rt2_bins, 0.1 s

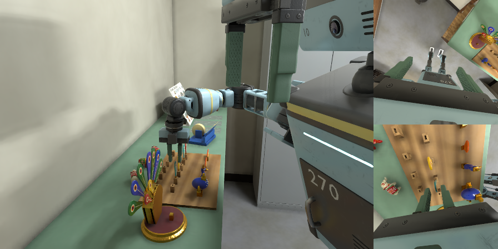R 376 -511 119, 0 1 -100, -94 35 0, 26. L 365 94 486, 0 0 -100, 0 -100 0, 110. Base. Camera 503 379 525, -18 -94 -28, -98 20 -1

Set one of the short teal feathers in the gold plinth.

0 128 128 121 128 128 128 195 128 128 128 128 128 128 0 128 128 128
